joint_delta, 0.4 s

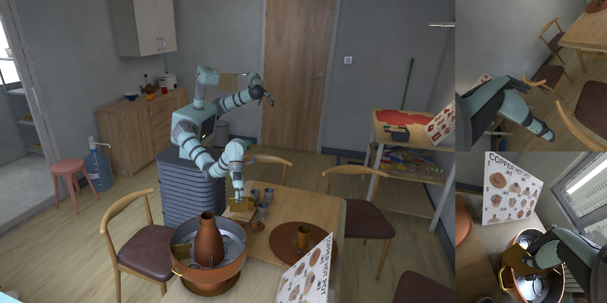R joints 62 34 37 79 25 -135 71, 543 -575 1020, -1 1 -100, 38 -92 -2, 0, tips 13 34 104, 17 45 105, 3 45 105. L joints 125 16 88 123 35 144 9, 350 446 1127, 0 0 -100, -100 9 0, 81, tips 13 10 103, 18 -89 104, 3 -90 105. Torso joints 206. Base. Camera 876 -1447 1658, -36 83 -42, 92 39 -1

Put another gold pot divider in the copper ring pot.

R534677427253564730333500t502513495i500492496m500495498 L499500500500501500500500 B500500500
